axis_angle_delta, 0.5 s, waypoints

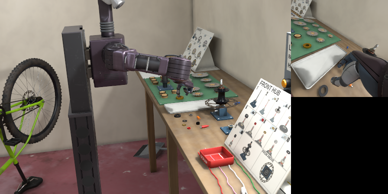R 391 -27 115, -11 33 -94, 96 29 0, 20, tips 13 16 105, 13 60 106, 5 36 62, -8 34 55, -18 33 50. Base. Camera -22 -1746 673, 12 94 -30, 99 -15 -6

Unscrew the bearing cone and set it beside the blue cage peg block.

position: 3.1 -1.7 6.2; rotation: -0.29 -0.05 -0.96 7.9; gripper: 1.0; thumb: 0.0 0.9 -0.1; index: 0.1 -0.9 -0.2; middle: 0.0 0.0 -0.2; ring: -0.1 0.0 -0.1; little: 0.0 0.0 -0.2
base: 0.0 0.0 0.0
